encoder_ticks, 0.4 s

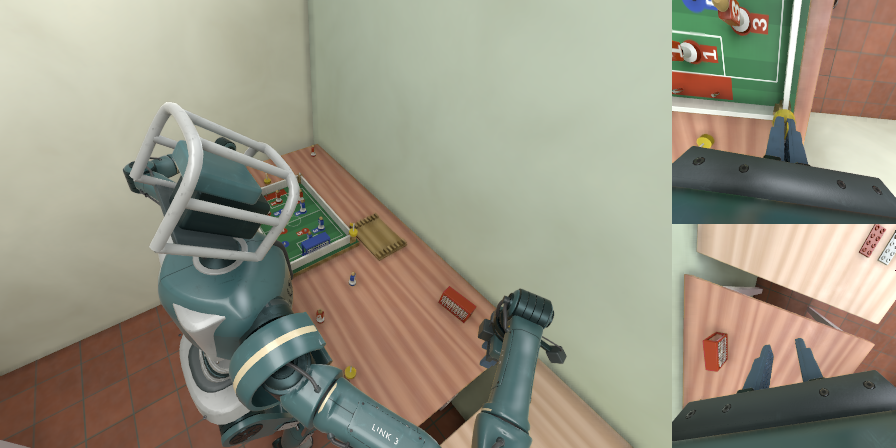R joints 98 67 -90 94 -86 97 -96, 461 -388 209, 1 0 -100, -84 -54 -1, 32. L joints 95 116 -103 99 86 -82 -114, 210 620 91, 0 0 -100, -99 13 0, 3. Torso joints 383. Base. Camera 8 -433 925, 38 58 -72, 84 -54 1
3164,2815,1024,3122,1066,3149,960,32,3129,3372,874,3177,3030,1118,749,3,383,0,0,2048

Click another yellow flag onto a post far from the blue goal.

3164,2815,1024,3123,1066,3149,960,32,3129,3371,875,3174,3031,1118,747,25,384,0,0,2048
